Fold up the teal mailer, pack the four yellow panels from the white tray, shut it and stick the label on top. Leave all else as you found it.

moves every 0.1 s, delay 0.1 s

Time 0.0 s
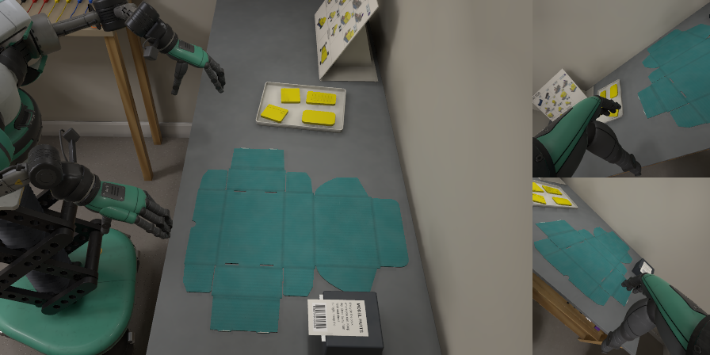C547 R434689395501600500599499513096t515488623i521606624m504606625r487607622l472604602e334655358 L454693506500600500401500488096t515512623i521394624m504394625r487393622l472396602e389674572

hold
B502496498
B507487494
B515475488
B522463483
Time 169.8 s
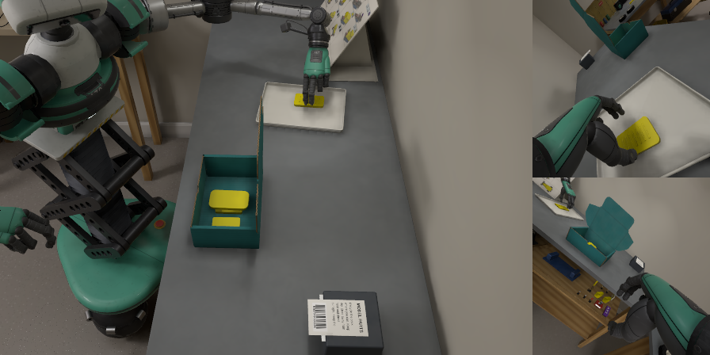C547 R382701393525597503596475509048t515515624i524578625m506578625r490540566l478539559e280671434 L531732553502600496516504599067t516494624i524413625m507412625r490460566l479461560e459687604

hold
L500499501501500500500
hold
hold
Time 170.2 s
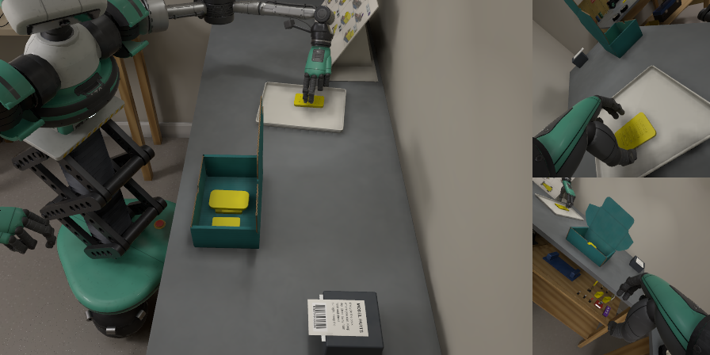C547 R382701393525597503596475509048t515515624i524578625m506578625r490540566l478539559e280671434 L532732555500600500519500598067t516494624i524413625m507412625r490460566l479461560e461686601

L499503500500497500500
L497507501500494500500
L497510502500493500500
L497511501500494500500
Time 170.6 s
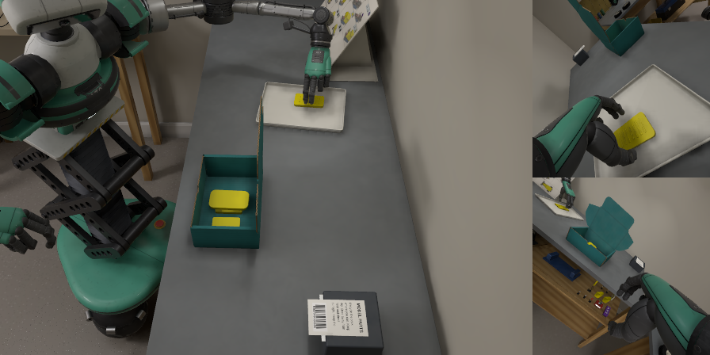C547 R382701393525597503596475509048t515515624i524578625m506578625r490540566l478539559e280671434 L531733555500600501516499599067t516494624i524413625m507412625r490460566l479461560e460687603

L499511500500496500500
L499511500
L500510500
L500507500
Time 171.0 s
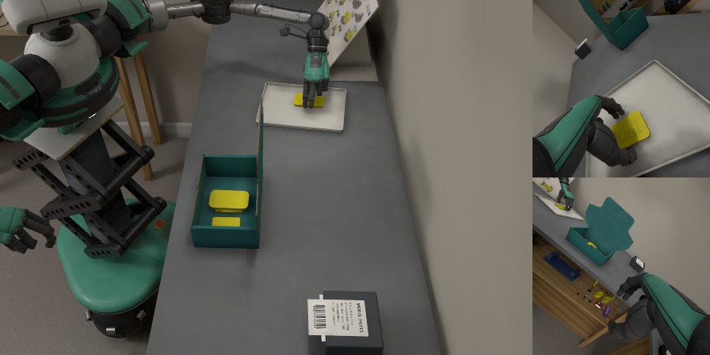C547 R382701393525597503596475509048t515515624i524578625m506578625r490540566l478539559e280671434 L531737555500600501509499600067t516494624i524413625m507412625r490460566l479461560e458688606

L500504500
L500503501500499500500i499499500m500499501
Lt499501500
hold
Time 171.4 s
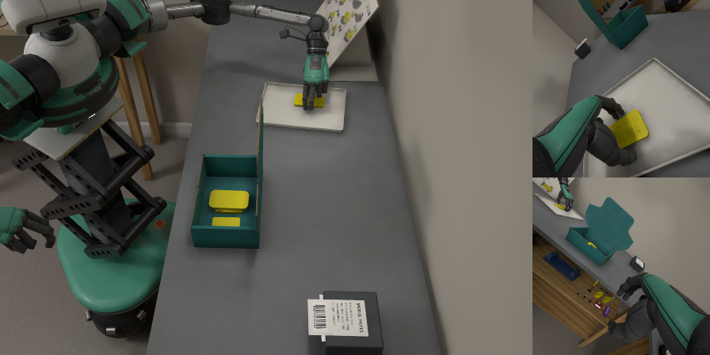C547 R382701393525597503596474509048t515515624i524578625m506578625r490540566l478539559e280671434 L530739555500600500509500600067t515494624i524413625m507413625r490460566l479461560e458689606

Lt500497500i500503500m500502501
Lt500492500i500509500m500508500
Lt500488500i500512500m500512500
Lt500488500i500511500m500512500
L500503500i500505500m500505500
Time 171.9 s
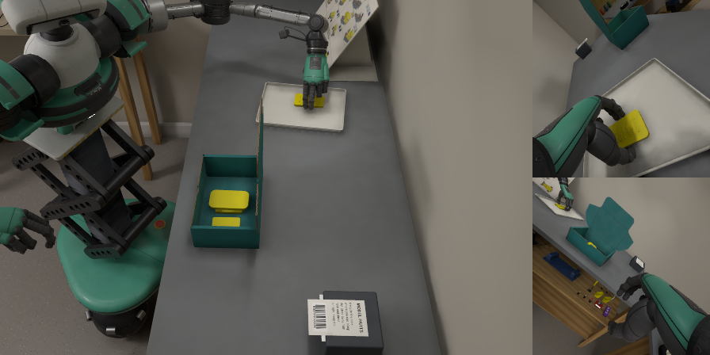C547 R382701393525597503596474509048t515515624i524578625m506578625r490540566l478539559e280671434 L530739555500600500508500600057t515491624i523419625m507419625r490460566l479461560e458689606

Lt501500500i501500500m499500500
Lt501494499i500502499m500503499r500500499l500500499
Lt501487499i500505500m500506499r500500497l500500497
Lt501483498i499507499m500507498l501500497
Lr500500497
